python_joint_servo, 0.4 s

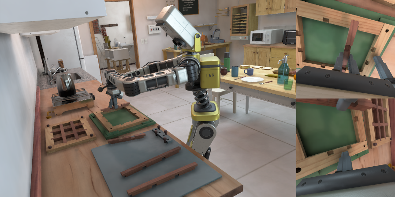R joints 77 15 -85 63 89 -52 -89, 594 29 52, 27 52 -81, 64 53 55, 0. L joints 82 26 -79 79 -98 96 91, 516 126 90, 0 0 -100, 64 -77 0, 16. Torso joints 452. Base. Camera 4 1318 544, 23 -92 -32, -97 -21 -10
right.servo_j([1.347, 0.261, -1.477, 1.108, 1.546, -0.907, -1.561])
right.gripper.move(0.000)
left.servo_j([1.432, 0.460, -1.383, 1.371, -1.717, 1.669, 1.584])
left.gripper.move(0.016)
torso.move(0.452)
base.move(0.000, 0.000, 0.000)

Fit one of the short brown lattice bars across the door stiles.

right.servo_j([1.316, 0.232, -1.492, 1.046, 1.558, -0.922, -1.594])
right.gripper.move(0.001)
left.servo_j([1.398, 0.402, -1.406, 1.289, -1.751, 1.619, 1.566])
left.gripper.move(0.000)
torso.move(0.451)
